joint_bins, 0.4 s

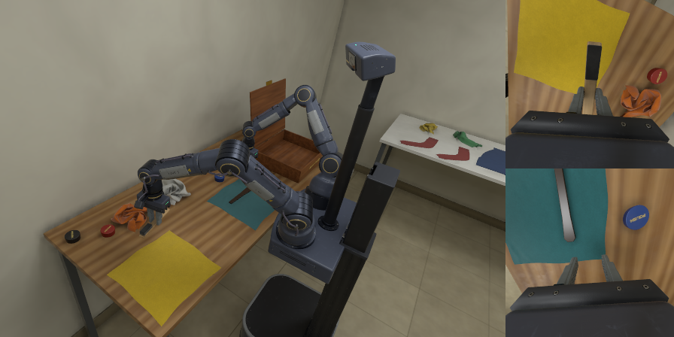R joints -2 42 8 96 -33 51 -55, 494 -159 111, 0 -1 -100, 100 -7 0, 45. L joints 24 37 1 71 -21 65 -95, 520 452 167, 0 0 -100, 98 20 0, 21. Torso joints 592. Base. Camera -167 1039 1006, 38 -74 -55, -85 -52 11

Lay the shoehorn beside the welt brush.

119 143 132 106 129 139 127 104 128 128 128 128 128 128 128 41 128 115 120 121
